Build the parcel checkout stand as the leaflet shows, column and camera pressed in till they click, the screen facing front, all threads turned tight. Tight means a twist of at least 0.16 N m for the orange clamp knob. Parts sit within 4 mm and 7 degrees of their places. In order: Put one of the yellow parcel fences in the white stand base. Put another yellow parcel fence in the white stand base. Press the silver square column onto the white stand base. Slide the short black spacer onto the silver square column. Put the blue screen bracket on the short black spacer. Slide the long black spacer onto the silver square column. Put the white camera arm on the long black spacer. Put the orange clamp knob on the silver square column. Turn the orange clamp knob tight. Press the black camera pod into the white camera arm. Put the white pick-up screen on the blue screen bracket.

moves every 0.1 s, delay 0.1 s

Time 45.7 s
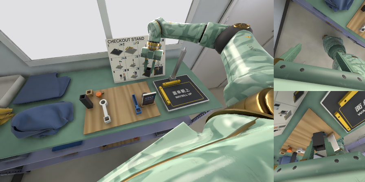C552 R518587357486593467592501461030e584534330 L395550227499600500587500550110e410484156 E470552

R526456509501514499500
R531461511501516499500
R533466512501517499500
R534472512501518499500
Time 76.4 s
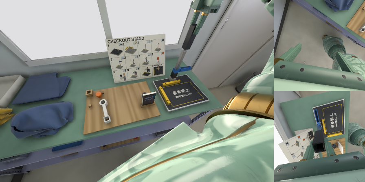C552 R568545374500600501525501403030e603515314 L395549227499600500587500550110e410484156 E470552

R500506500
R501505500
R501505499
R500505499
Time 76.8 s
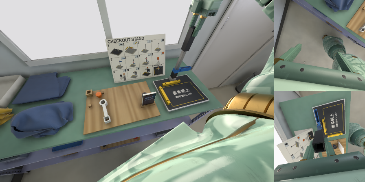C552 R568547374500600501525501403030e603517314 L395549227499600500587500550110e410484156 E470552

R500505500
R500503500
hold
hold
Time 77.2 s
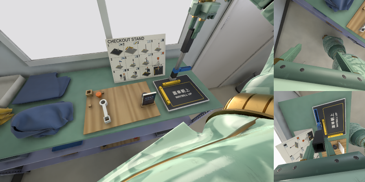C552 R568549374499600501525501403030e604518314 L395549227499600500587500550110e410484156 E470552

R500508499
R501517499
R501526500
R501531500
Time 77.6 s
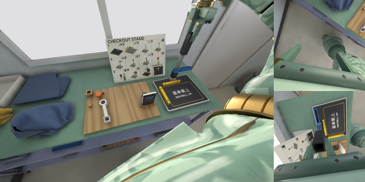C552 R568555374499600502525502403030e605520314 L395549227499600500587500550110e410484156 E470552

R501534500
R501534500
R501533500
R501530499
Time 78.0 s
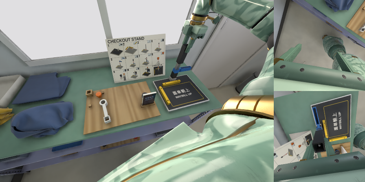C552 R568570375499600501525501403030e607526314 L395549227499600500587500550110e410484156 E470552

R501523499
R501515500
R501510500
R501508500
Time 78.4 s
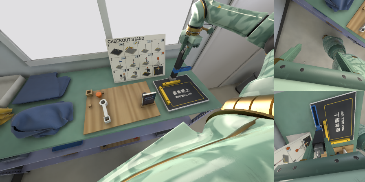C552 R568579375499600501525501403030e608530313 L395549227499600500587500550110e410484156 E470552

hold
R501501500
hold
hold
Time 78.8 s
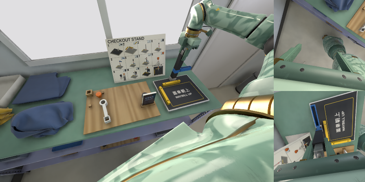C552 R568581375499600501525501403030e608531313 L395549227499600500587500550110e410484156 E470552

R501500500500500500524
hold
hold
hold
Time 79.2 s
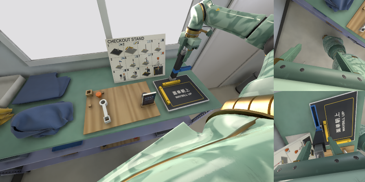C552 R568581375499600501525501403054e608531313 L395549227499600500587500550110e410484156 E470552

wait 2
R500491500
R500480499
R498469497500499500500
R494463495500497500500
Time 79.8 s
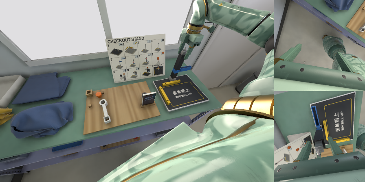C552 R568575374499600501525501403054e608530313 L395549227499600500587500550110e410484156 E470552

R481469488500492500500
R468482480500487499497
R462498476499484499500
R460511475499483500500e493495505
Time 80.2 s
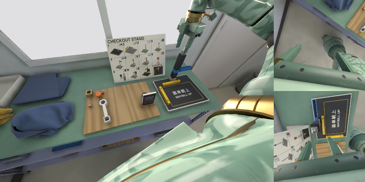C552 R558564368500600502539502408051e606526314 L395549227499600500587500550110e410484156 E470552

R460517475499482501500
R460518475499482501500
R459518475500483501500
R458518474500483501500
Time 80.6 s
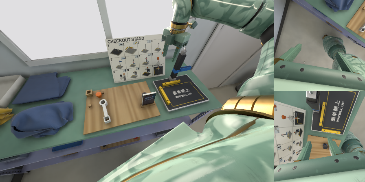C552 R540572357500600501563501422051e602524317 L395549227499600500587500550110e410484156 E470552

R459518474499483501500
R460518475499482501497
R459518475500482501500
R459518474500483501500
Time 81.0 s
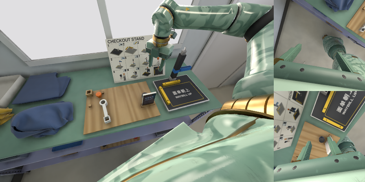C552 R522580346500600501581500442048e593523324 L395549227499600500587500550110e410484156 E470552

R459519474499483501500
R459519475499483501500
R459518475500483501500e461500513
R459518475500482501500
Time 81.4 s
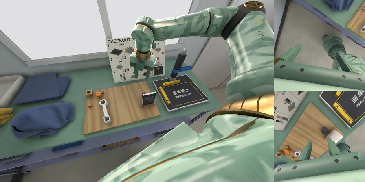C552 R504588335500600501594500465048e578524331 L395549227499600500587500550110e410484156 E470552

R459518474500482501500
R458519474500483501497
R458519475499483501500
R459518475499482501500
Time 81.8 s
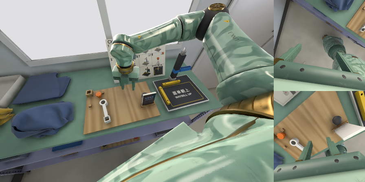C552 R486596324500600501600500491045e559526336 L395550227499600500587500550110e409484156 E470552

R459518475500482501500
R459518474500483501500
R459519474500483501500
R460519476500483501500
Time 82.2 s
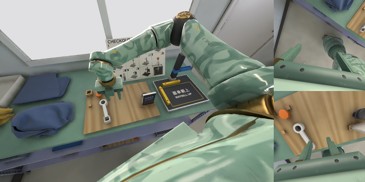C552 R468604313500600500598500518045e537530335 L395550227499600500587500550110e410484156 E470552

R466522479500485501500
R474524483500489501500
R485523491500494501500
R495519497
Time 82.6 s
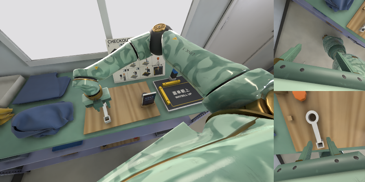C552 R454614305500600500593500537045e520536330 L395550227499600500587500550110e410484156 E470552

R499511499
hold
R500500500
hold
R500501500
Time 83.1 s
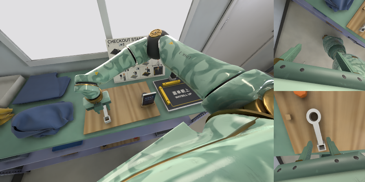C552 R453618305499600500593501537045e518539329 L395550227499600500587500550110e409484156 E470552

R500506500
R500511501
R500516501
R500518500
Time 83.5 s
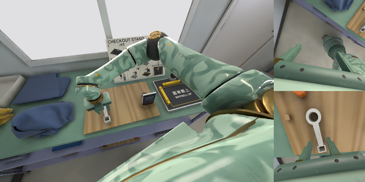C552 R453621305499600500593501537045e518541329 L395550227499600500587500550110e409484156 E470552

R500516500499500501500
R501513500
R501507500
R500503499
